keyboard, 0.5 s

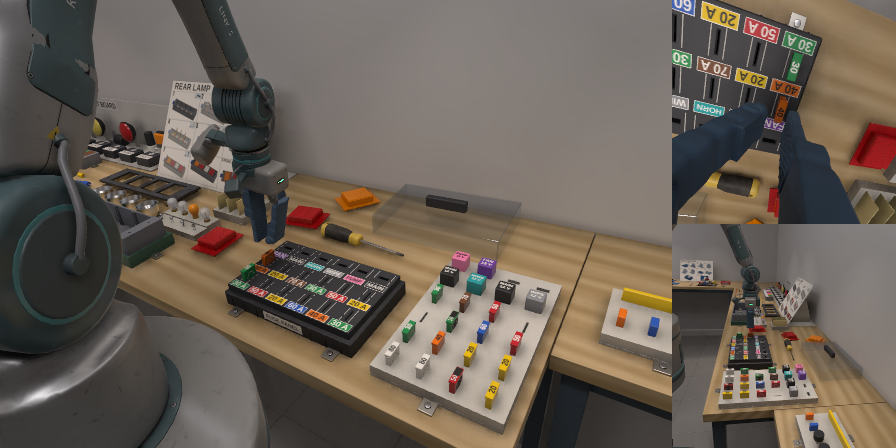R -176 417 726, -6 100 4, -82 -7 57, 18. Base. Camera 504, -5 49 87, 100 9 0

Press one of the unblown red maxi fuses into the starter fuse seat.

> d111 r3 s50
